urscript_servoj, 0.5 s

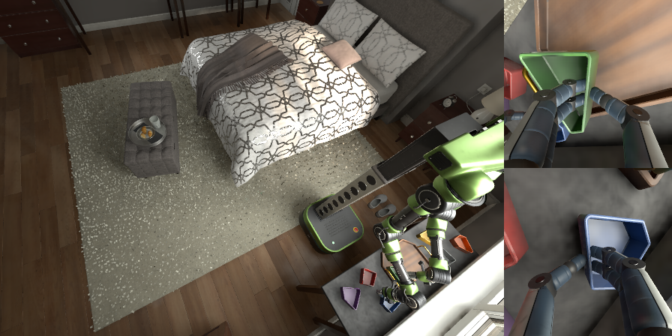R joints 9 5 80 -16 -99 -46, 517 -289 756, 23 17 -96, 77 57 29, 3, tips 0 -11 146, 12 9 147, -12 9 147. L joints -40 18 66 -22 -85 -83, 489 -98 780, -19 -26 -95, 54 78 -32, 0, tips 0 10 143, 12 -6 146, -12 -5 146. Torso joints 699. Base. Camera 40 -1087 2152, -40 28 -87, 44 89 9
servoj([0.1578, 0.0916, 1.3906, -0.2858, -1.7342, -0.7974]) # right
rq_move(249) # right
set_thumb([0.000, -0.011, 0.146]) # right
set_index([0.012, 0.009, 0.147]) # right
set_middle([-0.012, 0.009, 0.147]) # right
servoj([-0.6942, 0.3190, 1.1542, -0.3891, -1.4887, -1.4437]) # left
rq_move(255) # left
set_thumb([0.000, 0.010, 0.143]) # left
set_index([0.012, -0.006, 0.146]) # left
set_middle([-0.012, -0.005, 0.146]) # left
set_torso([0.699])
set_base([0.000, 0.000, 0.0000])

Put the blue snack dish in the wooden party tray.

servoj([0.1585, 0.0921, 1.3901, -0.2861, -1.7322, -0.7975]) # right
rq_move(254) # right
set_thumb([0.000, 0.021, 0.124]) # right
set_index([0.012, -0.017, 0.133]) # right
set_middle([-0.012, -0.017, 0.133]) # right
servoj([-0.6943, 0.3372, 1.0672, -0.3923, -1.4286, -1.4131]) # left
set_thumb([0.000, 0.011, 0.143]) # left
set_index([0.012, -0.005, 0.146]) # left
set_middle([-0.012, -0.004, 0.146]) # left
set_base([0.000, 0.000, -0.0001])
